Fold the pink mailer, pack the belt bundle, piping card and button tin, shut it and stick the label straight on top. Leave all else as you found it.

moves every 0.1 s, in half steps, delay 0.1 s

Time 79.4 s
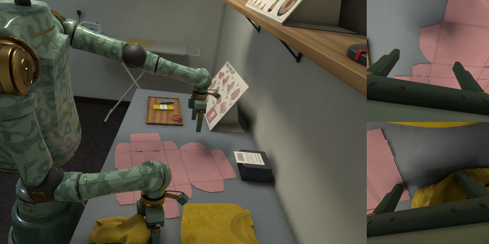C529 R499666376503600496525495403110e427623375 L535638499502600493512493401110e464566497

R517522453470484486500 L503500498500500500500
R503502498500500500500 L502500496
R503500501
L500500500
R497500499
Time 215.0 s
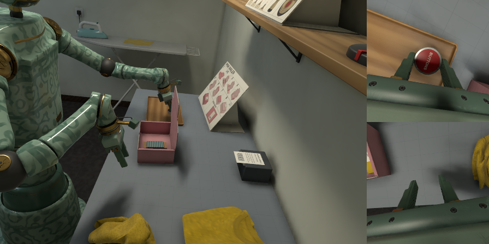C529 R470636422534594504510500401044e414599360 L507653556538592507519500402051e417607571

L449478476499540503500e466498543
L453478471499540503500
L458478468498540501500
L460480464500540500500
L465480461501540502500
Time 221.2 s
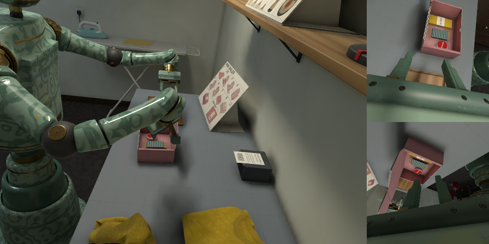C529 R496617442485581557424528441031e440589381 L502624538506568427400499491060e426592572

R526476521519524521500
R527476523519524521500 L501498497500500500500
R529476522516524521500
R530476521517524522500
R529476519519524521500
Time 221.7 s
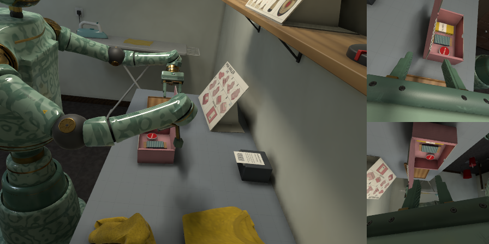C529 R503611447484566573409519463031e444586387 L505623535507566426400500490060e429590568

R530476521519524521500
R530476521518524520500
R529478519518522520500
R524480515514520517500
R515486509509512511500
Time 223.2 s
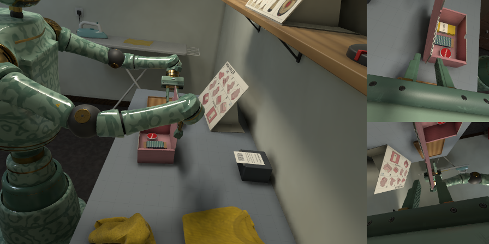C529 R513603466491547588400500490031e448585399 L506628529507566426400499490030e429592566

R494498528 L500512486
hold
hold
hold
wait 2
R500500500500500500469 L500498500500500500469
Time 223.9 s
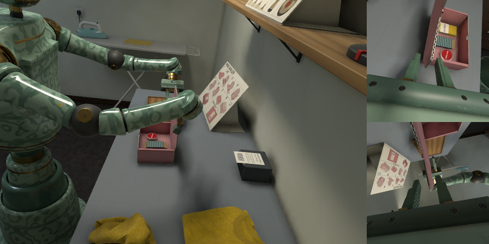C529 R512603471491547588400500490031e448586401 L506630527507566426401499490030e429593564

hold
hold
hold
R494498499501500490500
R488500500503500475500
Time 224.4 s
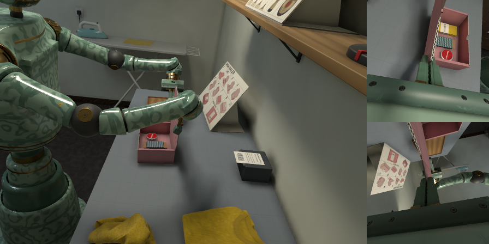C529 R512603471491547588400500490002e448586402 L506630527507566426401499490002e430593564

R484502498504500459500
R480502499505500449500
R478502500507500445500
R480506499506500443500
R480506499508498442500
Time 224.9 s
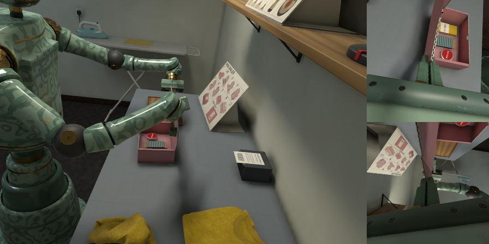C529 R508604470510543590409540492002e440597391 L506630527508567426401500490002e429593564

R480508499508498442500
R481510500508498442500
R484512501506498443500e451560505
R486514500506498443500
R487516501508498442500
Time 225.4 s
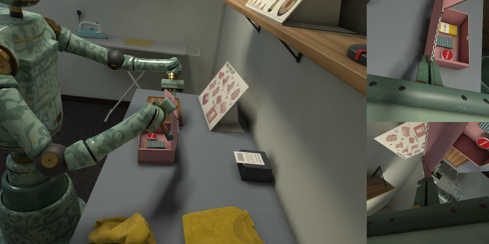C529 R504607470529529591440580494002e428612387 L506630527508566426401500490002e429593564

R488516500508498442500
R491516501506498443500
R492518503506498443500
R495520503506498443500
R497520502508498442500
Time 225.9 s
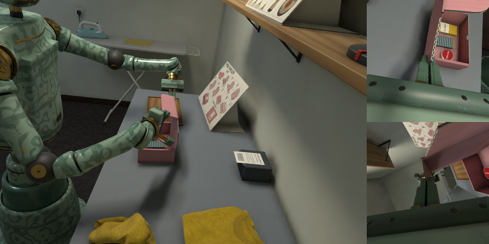C529 R502612469538506592487599499002e416625393 L506630527508567426400500490002e429593564

R499518503506498443500
R500518504506500443500
R503518505506500443500
R505518504505500442500
R509516503505498442500
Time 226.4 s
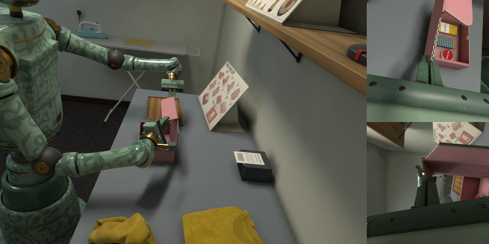C529 R502617469535482592537593504002e411631407 L506630527508567426401500490002e429593564

R509514503506500446500
R509512503504500455500
R505508504504500469500
R501502502500500486500
hold
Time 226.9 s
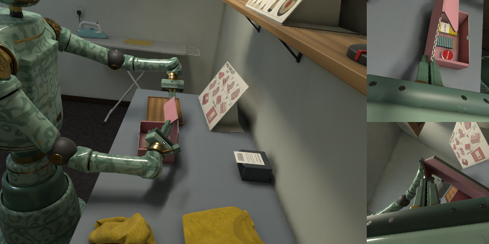C529 R505621470524466591569572508002e420627416 L506630527507567426401500490002e429593564

hold
R498500501
hold
L496498498
hold
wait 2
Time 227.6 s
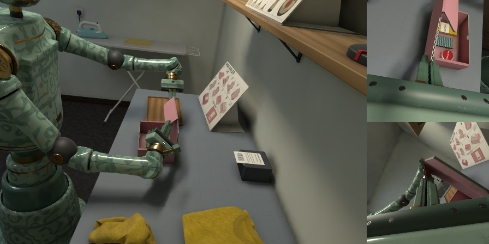C529 R505621470524467591569572508002e420626416 L506630527508567426401500490002e429594564

R497492502499500517526
R494486502495500537500
R490480499494500549500
R491480497494500557500
R492480495493500559500e480508454
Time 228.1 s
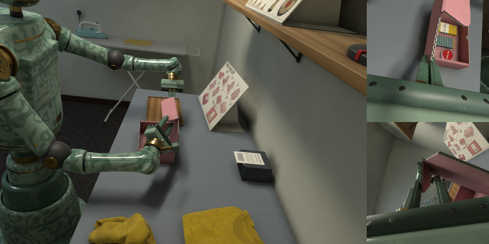C529 R504618470531475592552585506028e415630413 L506630527507567426401500490002e429593564

R493480493493500559500
R497480481495502555500
R499482462496500548500
R504488428499500527500
R509496404499498506500
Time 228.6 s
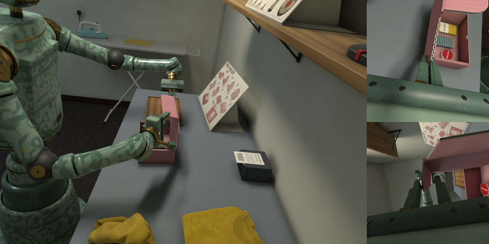C529 R503614466538498592504600501028e413628397 L506630527507567426401500490002e429594564

R511504407497492481500
R511506429490486463500
R511506462483480456500
R508506487478474455500
R507506500472470454500
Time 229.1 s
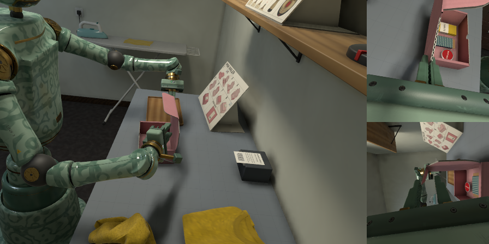C529 R505615446530499595521598495028e417623390 L506630527507567426401499490002e429594564

R507506503471470455500
R508506502472470456500
R508508502473470455500
R510508501473472455500
R509508499471472455500
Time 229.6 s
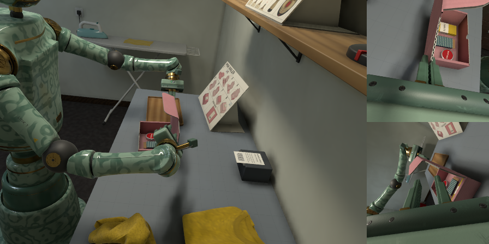C529 R507617447506516599561578484028e432611393 L506630527507567426401499490002e429593564

R511508498471472455500
R511508498472470456500
R511508498472470456500
R512508497471472455500
R514510496471472455500
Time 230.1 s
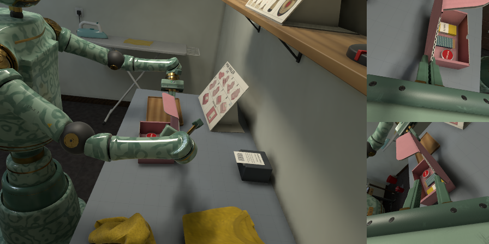C529 R510619446492540591590543489028e442598398 L506630527507567426401499490002e429593564

R515510497472472456500
R513514506474474460500
R511522514477478465500
R503530527485486477500
R497534535493494490500
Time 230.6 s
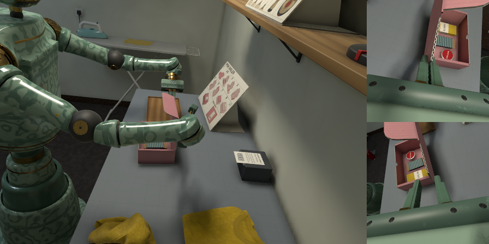C529 R514623447491564576600505507028e446591403 L506630527507567426401499490002e429593564

R495534537
R496528534
R497518521
hold
hold
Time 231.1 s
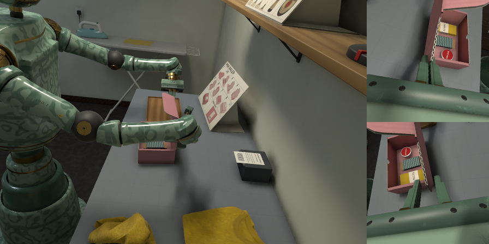C529 R513631455492567574600501510028e446595408 L506630527507567426401499490002e429593564

hold
R499498498500500500472
hold
hold
R498498501
R496500500500510500500 L496498500499490498500
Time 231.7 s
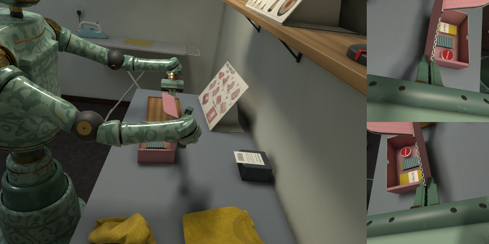C529 R513631455492567574600501510002e446595408 L506630527507567426401499490002e429593564

R489502502501526497500 L490500499501474497500
R481502500501538497500 L482502498501462497500
R478504502501546497500 L478502495499454498500
R479504504502548499500 L480504494499450498500
R478506507502550499500 L480504491497450499500e436546527
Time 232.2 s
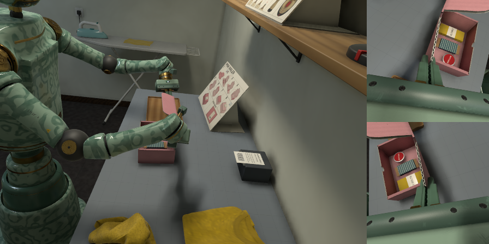C529 R511631455512567573599499485002e435609399 L504630527527567431406502465002e417605574

R478506507502550499500 L482504490497450499500e444540517
R478506510503548501500 L482504488498450501500e454534511
R479506511501548502500e453542509 L484504486498452501500e462530501
R480506513501548502500 L486504485498452501500
R482506516503548501500 L487504484497452499500
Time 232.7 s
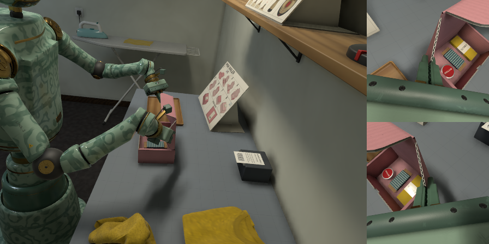C529 R506631457545565561582497442002e420622395 L499630524557565450432503427002e403615579

R485506517503546501500 L489506483497450499500
R486506519503548501500 L491504482497450499500
R488506518503546501500 L492504481497452499500
R489506519503546501500 L495504482497452499500
R491506520504546502500 L497504481497452499500
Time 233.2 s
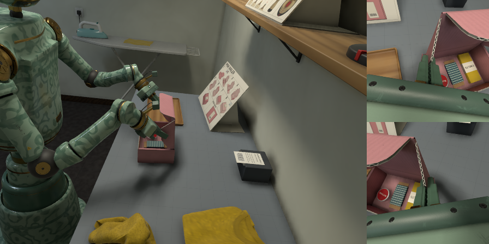C529 R502632460570562536547498412002e410631406 L496631520576562479472503404002e398625568

R493506522504548502500 L497504481497452499500
R493506522506546501500 L500504481497452499500
R490508518506542494500 L496508483497456492500
R485512514506532484500 L490512485498466482500
R479518509507520474500 L483516489500480471500
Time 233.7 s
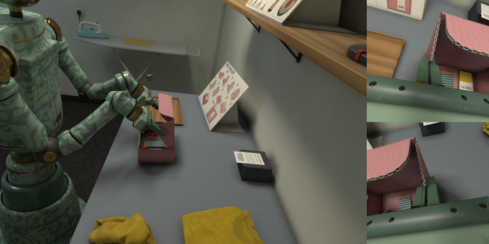C529 R500632465581559505505501400002e403635426 L495632516580559512516499401002e397632546

R478522502507506467500 L480520494503492465500
R477524498503494460500 L477522498507504460500
R480526494499486458500 L478524502512514459500e458500575
R481526493497482459500 L480524506514518460500e466492577
R483524492495482463500 L484522505515518464500e476490558
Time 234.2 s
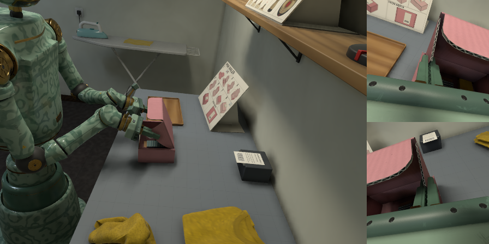C529 R496637465595530503502504400002e393638414 L490636515594530518520496402002e387635554

R485520495495486474500 L489514502513512475500
R492512498497492488500 L493506500507506488500
L497502499
hold
hold
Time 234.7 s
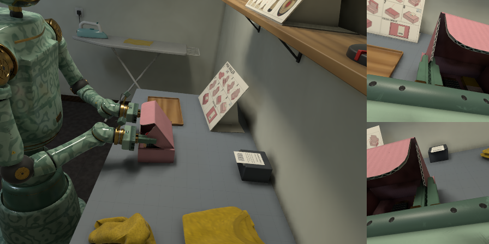C529 R493641464599511512512499401002e390638404 L488640516599511510510501401002e383633563

R499502503500500500540
R499502503500500500540
R500500500500500500534
hold
R499500498
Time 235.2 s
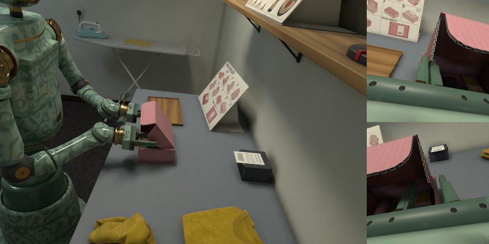C529 R493641464599511511512499401051e390638405 L488640516599511510510501400002e383633563

hold
R486498500
R462494496499500503500e477502484
R453492483500496514500
R463492462498488534500
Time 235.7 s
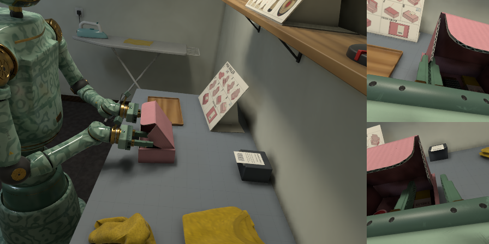C529 R488640463598513512512499401051e387638403 L488640516599511510510501400002e383633563

R481490448497482547500e523474421
R491490446496478553500e549462414
R497490452493472552500
R497486459491462544500
R498478475488454529500
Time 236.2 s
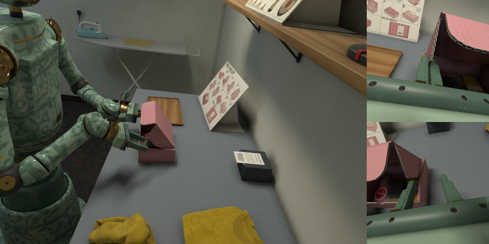C529 R484638451581552528530505405051e393631384 L488640516599511510510501400002e383633563

R502474492488446510500 L500498500
R505474504488442500500
R505474508490442495500
R505474508490442495500
R504474507490440495500
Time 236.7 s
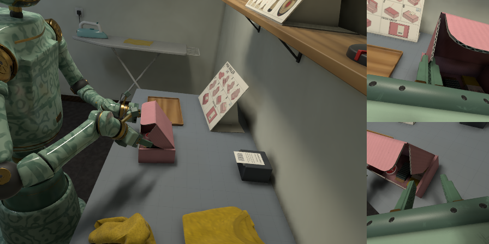C529 R485632450557561555571497429051e407612365 L488640516599511510510501400002e383633563

R503472505491440494500
R503472505490442492500e536466500
R502472506490440492500e540478514
R502474506490440495500
R502476503490442495500
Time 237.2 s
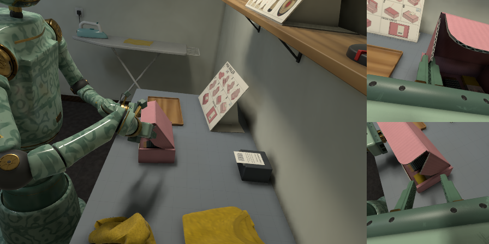C529 R485625451526564572596487476051e417600363 L488640516599511510510501400002e383633563

R502476503490442492500
R503468515491450497500
R506458534488464503500
R509450561486482511500
R512450588488504518500
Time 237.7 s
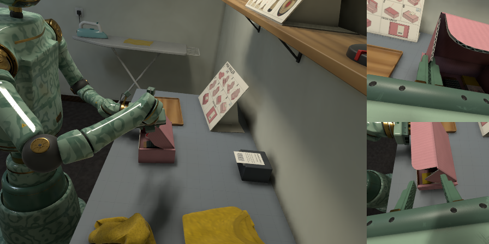C529 R487617457496571570597486520051e431594372 L488640516599511510510501400002e383634563

R512466607490516521500
R509492616494516520500
R506512613498512518500
R502520599498508516500
R497528569499506510500
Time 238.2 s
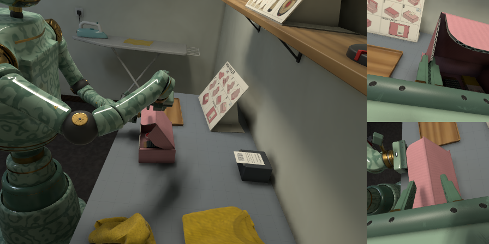C529 R489613484488574566599505511051e446588395 L488640516599512510510501400002e383634563

R487538535500504504500
R490546511501504502500
R506544501
R517544501
R523542502
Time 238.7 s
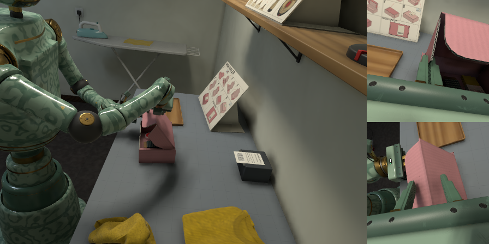C529 R489623491487574567599509509051e446592403 L488640516599512510510501401002e383634563

R517532501
R509518499
hold
R500502500499500498500
hold
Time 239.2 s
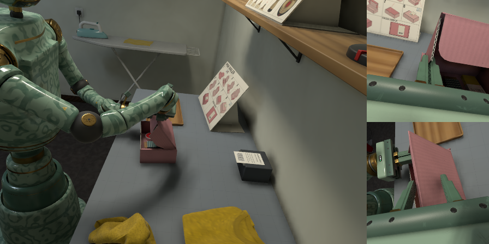C529 R492629491487574567599510509051e446594406 L488640516599512511510502401002e383634562

hold
R500500500501500497500 L499498498498500497528
R500502500501500494500 L494498499
R497504499501498494500 L475496497
R497506499501498494500 L451494498
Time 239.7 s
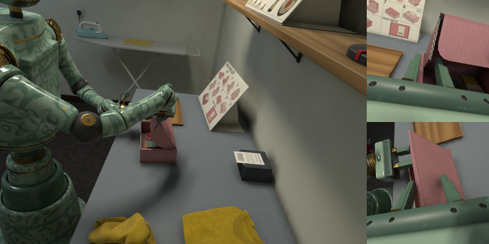C529 R492629491488574567599507509051e446595406 L487640516599511511511501401030e383634562

R497506499500500496500 L427490495
R494510499500500493500 L415490498499500503500e441502519
R489518498501500483500 L430490514495502510500e451492534
R482526498502500470500 L457490533489504519500e467482548
R479534497503500465500 L474492545484508527500
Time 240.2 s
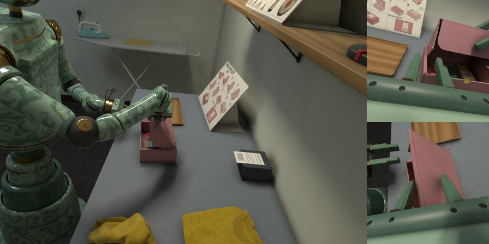C529 R490631491496574567599497510051e444597403 L470637517598516509509499400030e370634567

R477536498504498462500 L482494550484508530500
R479538497504498462500 L487492549484508530500
R482538498505500463500 L486492548484508530500
R484538498503500465500 L486492545484508527500
R487532499504500469500 L488492536486508523500
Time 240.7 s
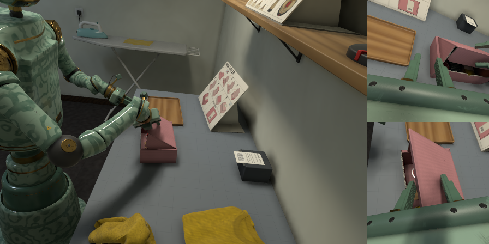C529 R485639491521568570592462509052e434608393 L465635530591541497504485401030e367625583

R493520500502500482500 L495494522491504515500
R496508500 L498498508
hold
hold
hold
hold
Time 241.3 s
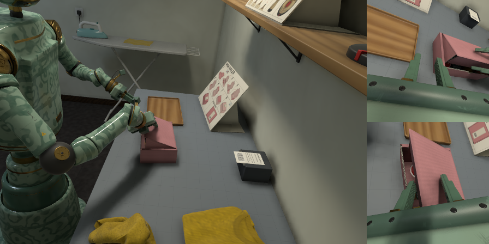C529 R484643491529565571587452509052e429613391 L464635534587549492503480402030e367619590

hold
L500500500
hold
L500500500
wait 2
R493504497497498514500
R487506494497496528500
R487506494495496537500
R487508494495496539500
